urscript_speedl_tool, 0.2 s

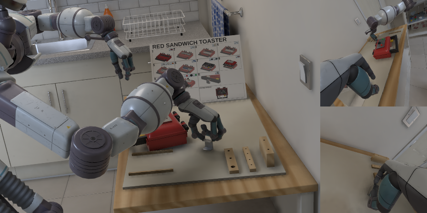R 91 713 1485, 3 100 -2, 84 -4 -54, 13, tips 24 34 134, 26 80 136, 9 55 85. L -229 576 1960, 0 100 0, -73 0 68, 9, tips 22 -37 153, 23 -79 155, 8 -54 93. Base. Camera 754, -4 35 93, 99 11 0

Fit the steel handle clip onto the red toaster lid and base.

speedl(in_tool([0.000, -0.001, -0.008, 0.00, 0.00, 0.00]), a=5) # right
rq_move(255) # right
set_thumb([0.002, 0.007, -0.004]) # right
set_index([0.003, -0.007, -0.006]) # right
set_middle([0.000, 0.000, -0.008]) # right
speedl(in_tool([0.000, 0.000, 0.000, 0.00, 0.00, 0.00]), a=5) # left
rq_move(234) # left
set_thumb([0.000, 0.000, 0.000]) # left
set_index([0.000, 0.000, 0.000]) # left
set_middle([0.000, 0.000, 0.000]) # left
set_base([0.000, 0.000, 0.00])
